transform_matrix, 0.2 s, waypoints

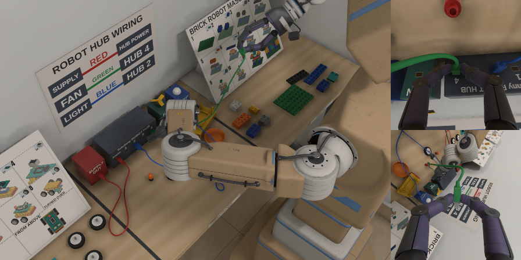R 390 37 386, 41 72 -55, 29 47 83, 5, tips 0 -9 145, 0 13 146. L 571 239 44, 59 -2 -80, 6 100 2, 9, tips 0 13 145, 0 -12 146. Base. Camera -92 805 1152, 40 -47 -78, -76 -65 -1
right matrix: -0.862 0.295 0.413 0.390 0.507 0.470 0.723 0.037 0.019 0.832 -0.554 0.386; gripper: 0.005; thumb: 0.000 -0.009 0.145; index: 0.000 0.013 0.146
left matrix: -0.802 0.062 0.594 0.571 0.063 0.998 -0.019 0.239 -0.594 0.022 -0.804 0.044; gripper: 0.009; thumb: 0.000 0.013 0.145; index: 0.000 -0.012 0.146
base: 0.000 0.000 0.000

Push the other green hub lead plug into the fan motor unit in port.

right matrix: -0.862 0.295 0.413 0.390 0.507 0.470 0.722 0.037 0.019 0.832 -0.555 0.386; gripper: 0.000; thumb: 0.000 0.012 0.133; index: 0.000 -0.022 0.124
left matrix: -0.802 0.062 0.594 0.569 0.063 0.998 -0.018 0.239 -0.594 0.023 -0.804 0.045; gripper: 0.008; thumb: 0.000 0.015 0.145; index: 0.000 -0.014 0.146
base: 0.000 0.000 -0.001
